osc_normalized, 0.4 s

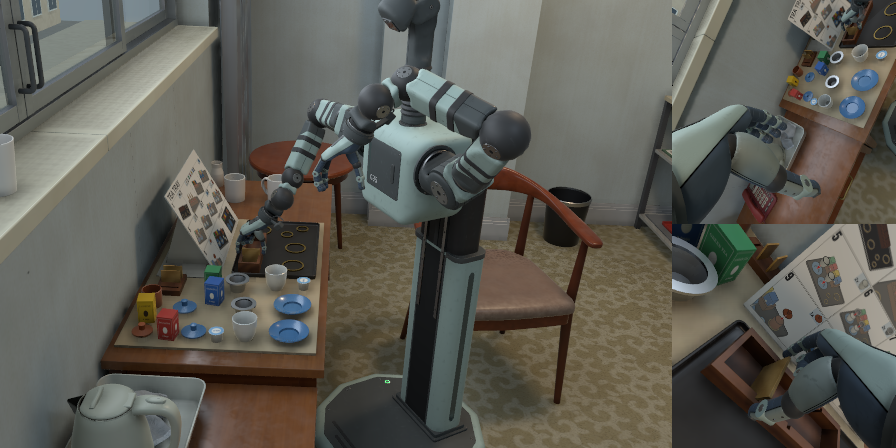R 292 -467 682, 0 0 -100, 87 -49 0, 46, tips 13 -2 104, 12 78 105, 5 36 55, -9 36 50. L 333 157 1142, -12 13 -98, -64 75 18, 70, tips 13 2 105, 17 -81 105, 3 -81 105, -11 -81 102. Base. Camera 1013 1326 1678, -45 -79 -42, -88 48 4

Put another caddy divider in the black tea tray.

[0.001, 0.002, 0.025, 0.000, 0.000, 0.000, -0.12, -0.001, 0.006, 0.000, 0.000, -0.007, 0.001, 0.000, 0.008, 0.020, 0.000, -0.007, 0.023, 0.000, 0.000, 0.000, 0.000, 0.000, 0.000, -0.75, 0.000, 0.000, 0.000, 0.000, 0.000, 0.000, 0.000, 0.000, 0.000, 0.000, 0.000, 0.000, 0.000, 0.000, 0.000]
